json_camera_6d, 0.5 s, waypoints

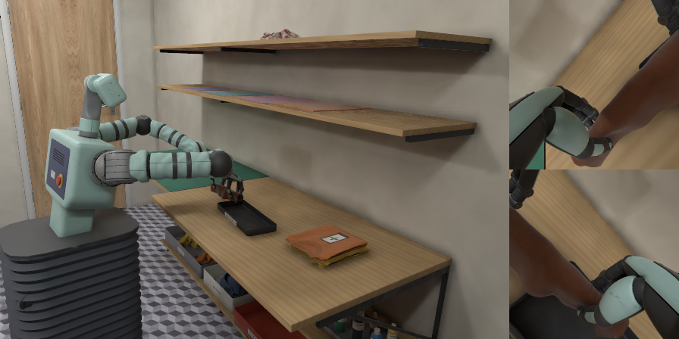R -87 112 1679, -3 96 27, 84 -13 52, 12, tips 13 24 105, 17 48 106, 4 49 105. L -170 76 1805, -3 96 26, -84 12 -53, 18, tips 12 -22 105, 18 -53 105, 3 -53 105. Base. Camera 1431, 3 -96 -27
{"right": {"position": [-0.087, 0.112, 1.679], "rotation": [-0.535, -0.244, 0.809, 0.845, -0.126, 0.520], "gripper": 0.012, "thumb": [0.013, 0.024, 0.105], "index": [0.017, 0.048, 0.106], "middle": [0.004, 0.049, 0.105]}, "left": {"position": [-0.170, 0.076, 1.805], "rotation": [0.537, 0.241, -0.809, -0.843, 0.115, -0.525], "gripper": 0.018, "thumb": [0.012, -0.022, 0.105], "index": [0.018, -0.053, 0.105], "middle": [0.003, -0.053, 0.105]}, "base": [0.000, 0.000, 0.000]}

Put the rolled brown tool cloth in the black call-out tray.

{"right": {"position": [-0.034, 0.134, 1.578], "rotation": [-0.477, -0.248, 0.843, 0.879, -0.104, 0.466], "gripper": 0.008, "thumb": [0.013, 0.026, 0.104], "index": [0.017, 0.047, 0.105], "middle": [0.004, 0.049, 0.105]}, "left": {"position": [-0.109, 0.096, 1.709], "rotation": [0.481, 0.246, -0.841, -0.876, 0.105, -0.470], "gripper": 0.004, "thumb": [0.013, -0.027, 0.104], "index": [0.018, -0.049, 0.104], "middle": [0.003, -0.052, 0.105]}, "base": [0.000, 0.000, 0.000]}
